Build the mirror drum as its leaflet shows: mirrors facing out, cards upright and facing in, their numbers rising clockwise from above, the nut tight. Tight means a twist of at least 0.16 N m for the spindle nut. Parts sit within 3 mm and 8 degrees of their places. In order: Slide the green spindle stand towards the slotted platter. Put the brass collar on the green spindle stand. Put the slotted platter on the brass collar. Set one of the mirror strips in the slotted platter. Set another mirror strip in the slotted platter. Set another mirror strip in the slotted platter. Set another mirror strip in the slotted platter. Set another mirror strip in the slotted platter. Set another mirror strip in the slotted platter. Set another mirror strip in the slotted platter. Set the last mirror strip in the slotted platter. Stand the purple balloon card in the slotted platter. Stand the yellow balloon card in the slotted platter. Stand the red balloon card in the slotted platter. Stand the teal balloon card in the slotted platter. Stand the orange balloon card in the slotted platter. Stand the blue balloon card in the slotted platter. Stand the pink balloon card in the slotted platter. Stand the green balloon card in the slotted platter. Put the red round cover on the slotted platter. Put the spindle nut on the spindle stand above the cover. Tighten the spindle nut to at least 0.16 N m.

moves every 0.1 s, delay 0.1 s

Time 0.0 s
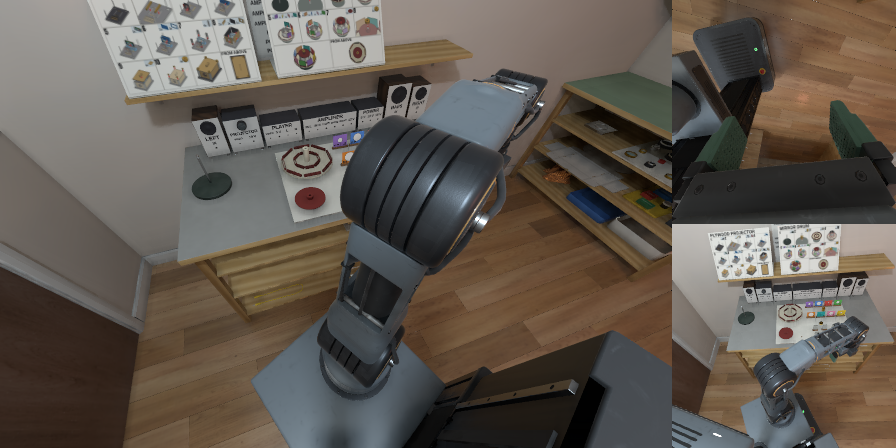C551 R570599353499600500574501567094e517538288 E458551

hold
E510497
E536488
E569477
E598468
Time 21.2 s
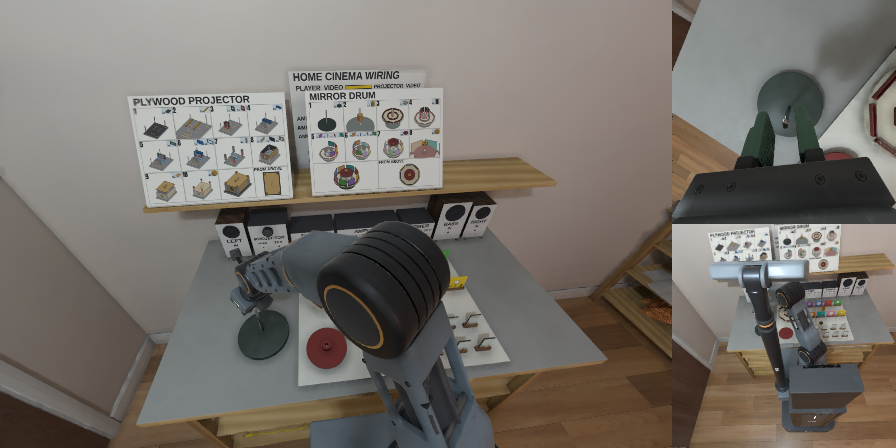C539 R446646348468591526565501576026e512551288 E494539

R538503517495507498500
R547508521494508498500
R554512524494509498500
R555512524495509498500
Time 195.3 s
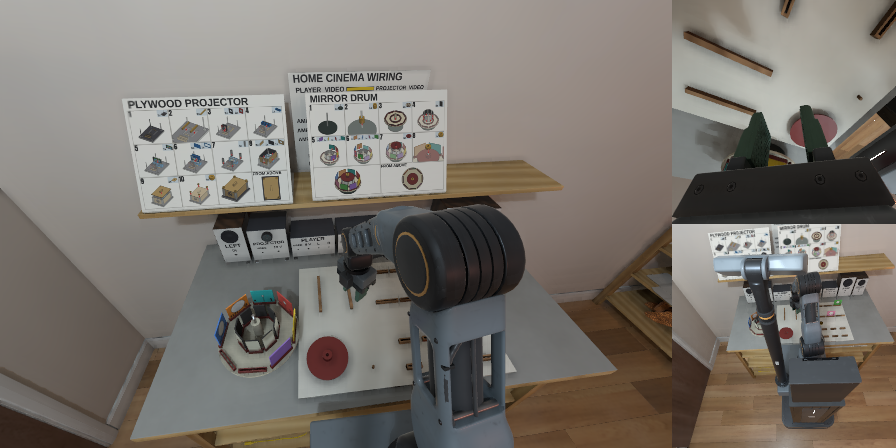C539 R520655361500600500562500422036e534550298 E494539

R561508516500516500500
R561508516500515499500
R560508516500515499500
R561508516501516499500
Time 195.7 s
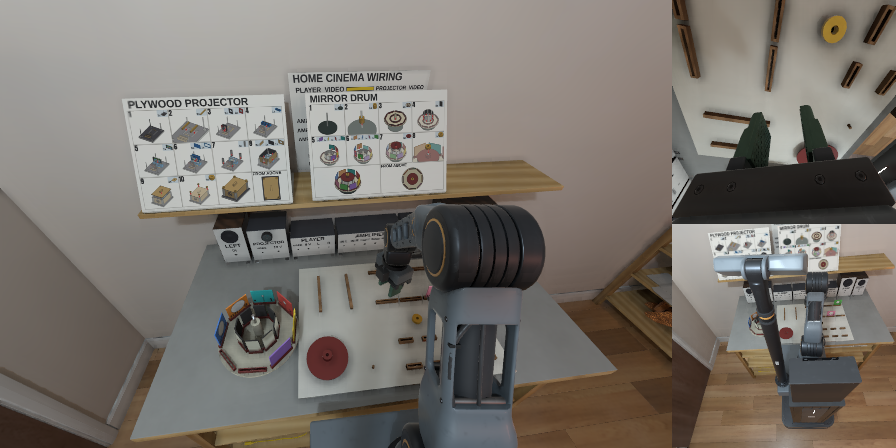C539 R543657367499600499545500411036e541552303 E494539

R561508515501516499500
R559509515500515499500
R554510514500513499500
R546511512500511499500
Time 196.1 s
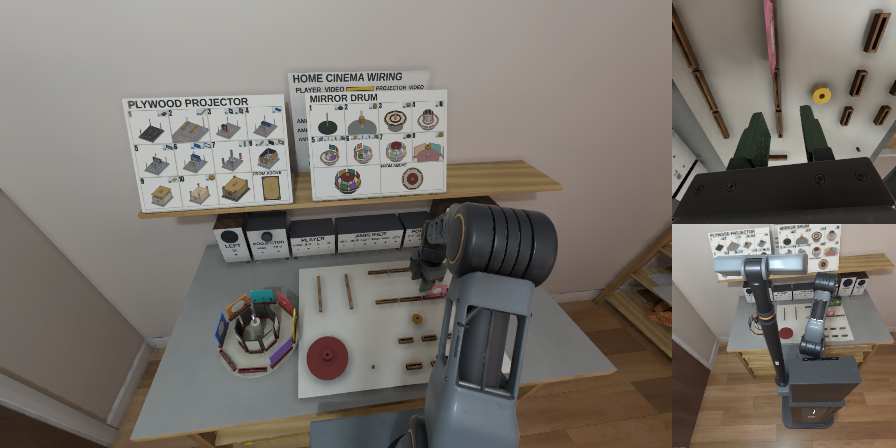C539 R569661373500600500523500403036e551558309 E494539

R531512508500508500500
R518513505500505500500
R507509503
R502503501
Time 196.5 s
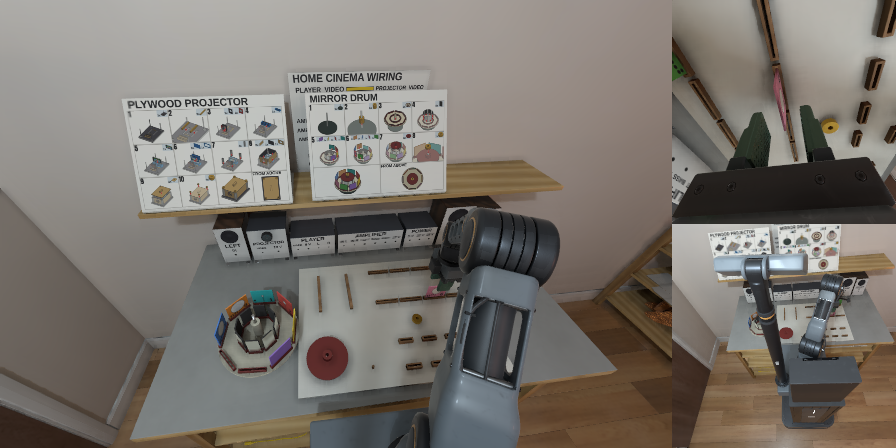C539 R583666377499600499510499401036e559564315 E494539

hold
hold
R500508501500500500482
R499516501
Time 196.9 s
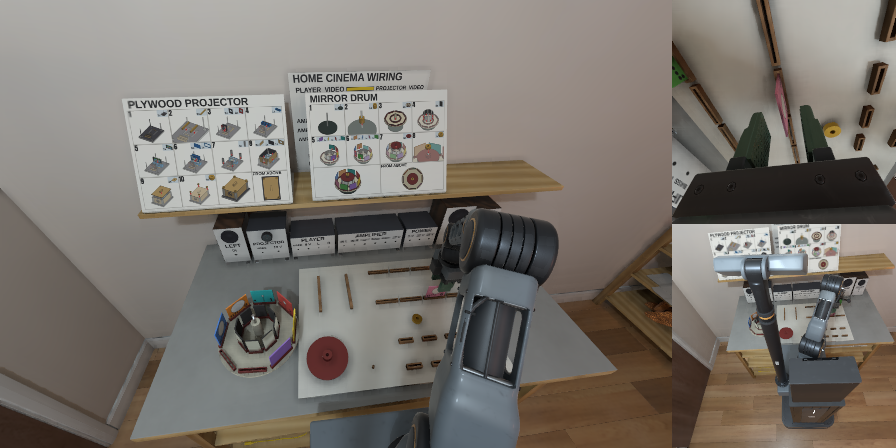C539 R583667377500600500510500401036e559564315 E494539

R499523502
R499525501
R499523501
R500518501
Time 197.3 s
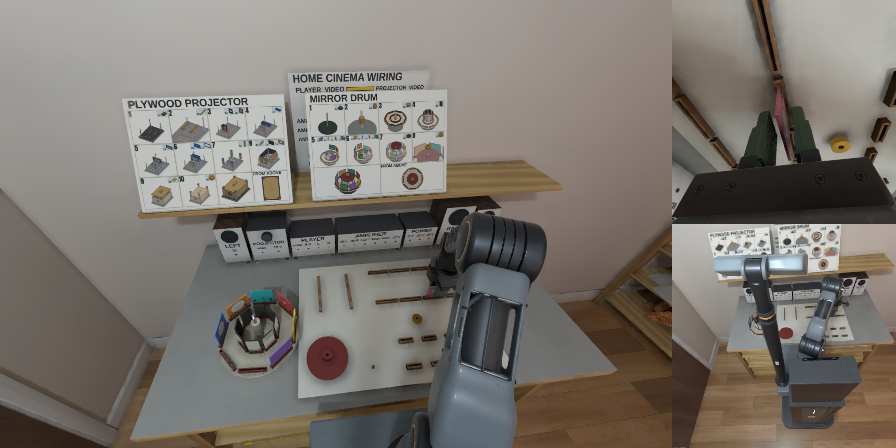C539 R583677377500600499510499401018e560569319 E494539

R500509501
R500503500
hold
R500500500501500500482
hold
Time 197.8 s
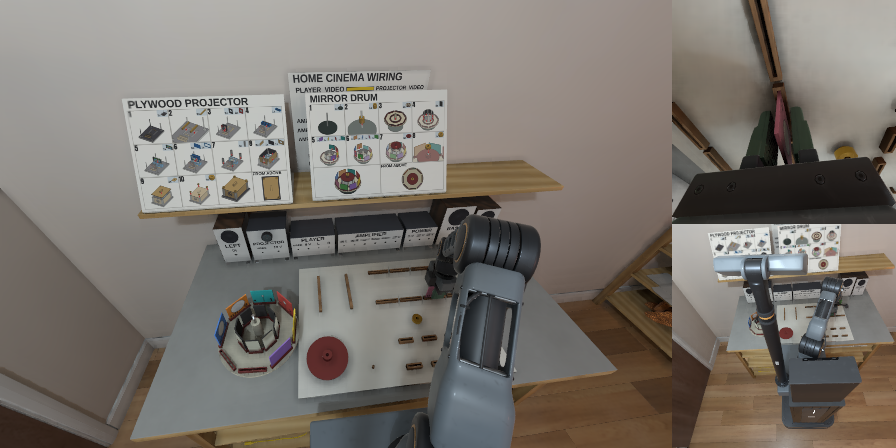C539 R583680378500600499510499401018e561571321 E494539

hold
hold
hold
hold
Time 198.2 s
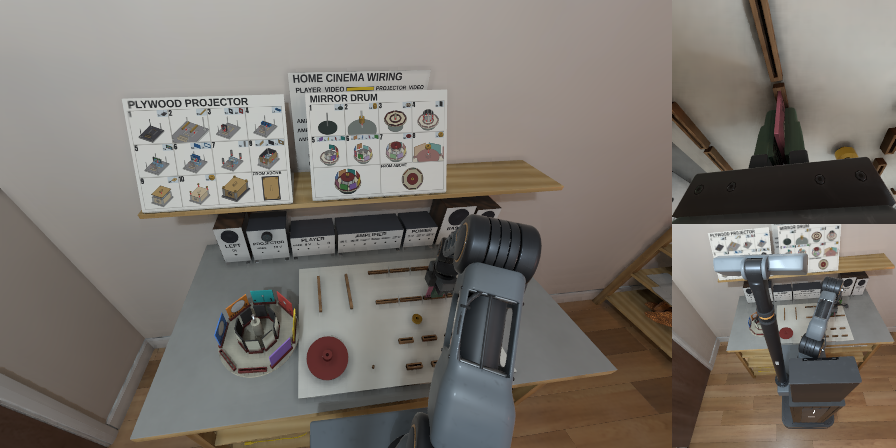C539 R583680377500600500510500401003e561571321 E494539

hold
hold
R500493501
R500486501500499500500
R499484500500496499500
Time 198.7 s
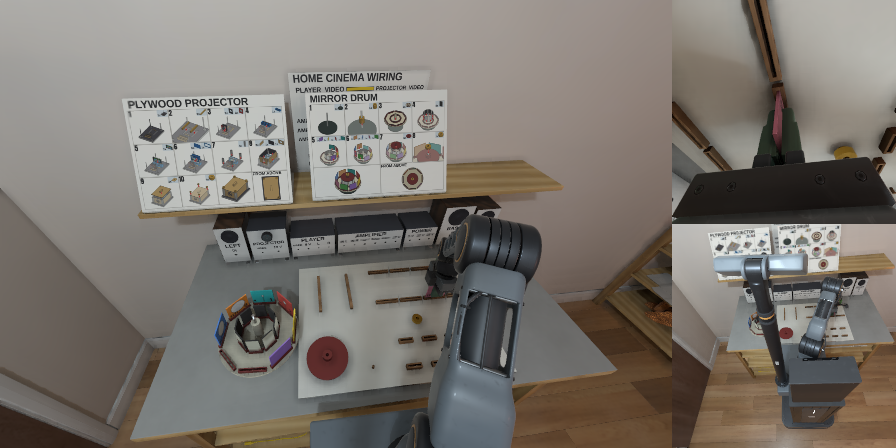C539 R583679377500600500510500401002e561570319 E494539

R496486498500492499500
R488486495499487500500
R477485491499482500500
R462485487499478500500
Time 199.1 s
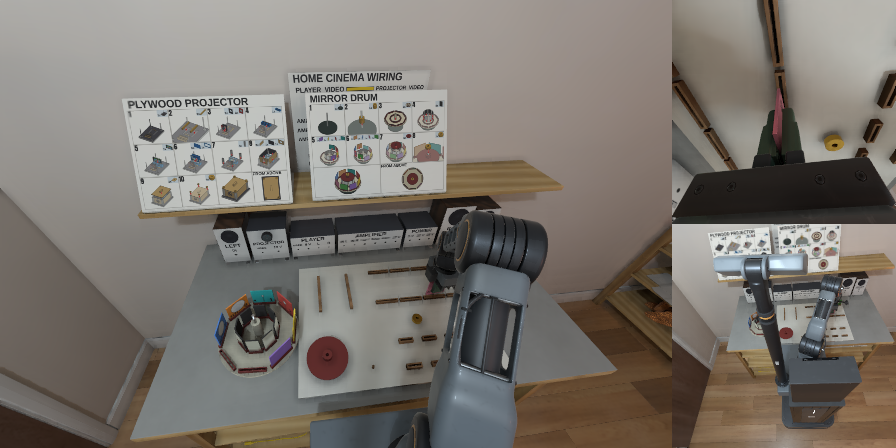C539 R579672376500600500525500403002e557564316 E494539

R451486482499477500500
R446486480499477500500
R444486479499477500500
R443487480499477500500
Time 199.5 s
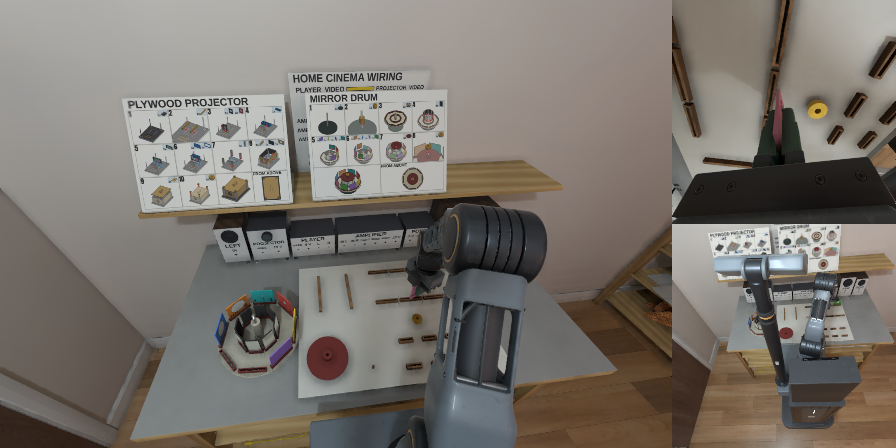C539 R559666369501600499556498417002e546556308 E494539

R443487480499477500500
R444487479498477500500
R443486479498477501500
R443486480498477501500
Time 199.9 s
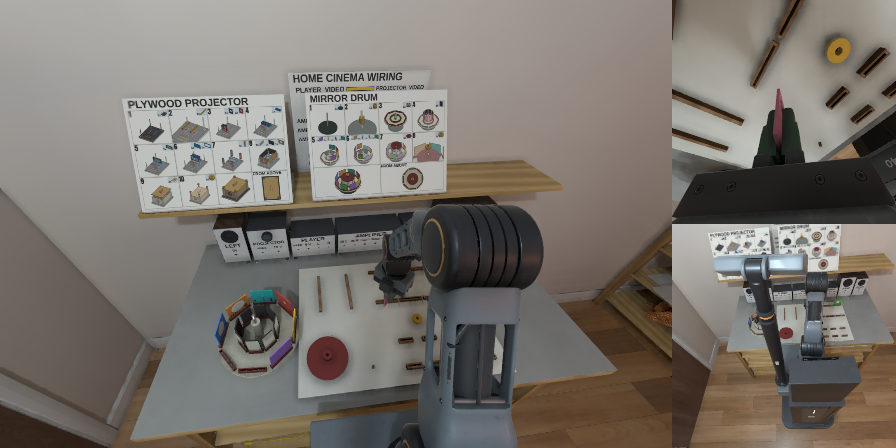C539 R535660360503600498581497441002e536550299 E494539

R443487479499477500500
R444487479499478500500
R444487479498477501500
R444486480498477501500
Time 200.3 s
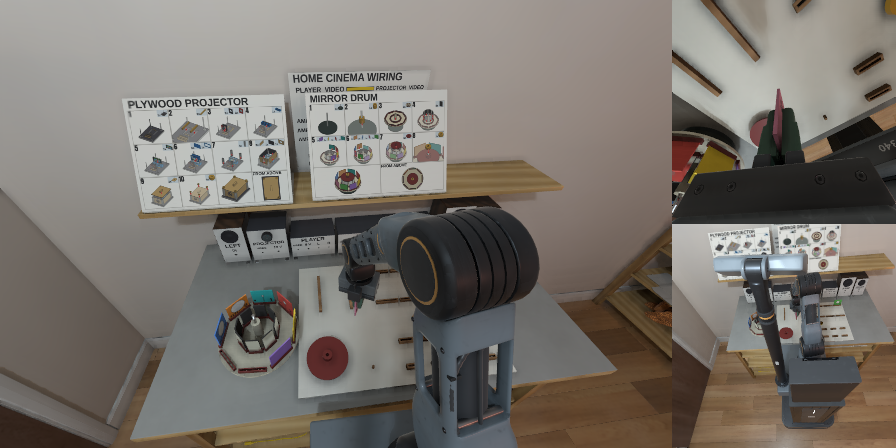C539 R511654351504600498596496472002e528547291 E494539

R443486480498477501500
R443486480498477501500
R443487480498477501500
R443487480498477501500
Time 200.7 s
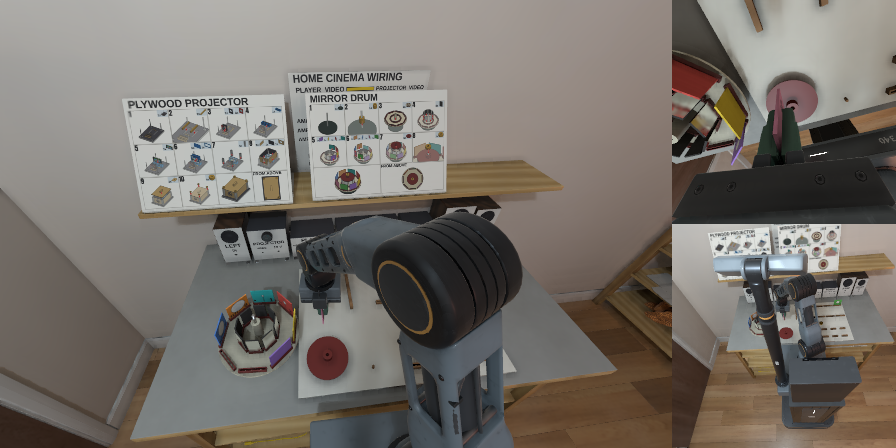C539 R487648342504600497600496506002e522547287 E494539

R443487480498477501500
R442486480498477501500
R442487479498477500500
R442491479498477500500
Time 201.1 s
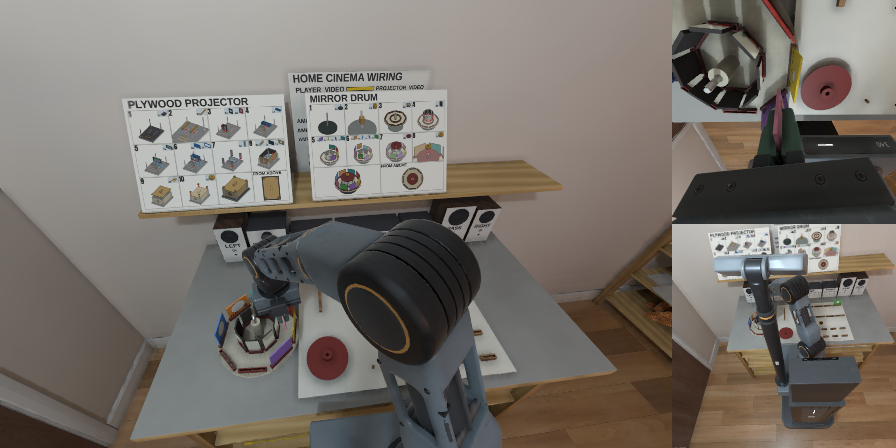C539 R462642334505600496592497540002e513550286 E494539

R443497480498477501500
R447509481498479501500
R453522483498482501500
R465534488499487501500
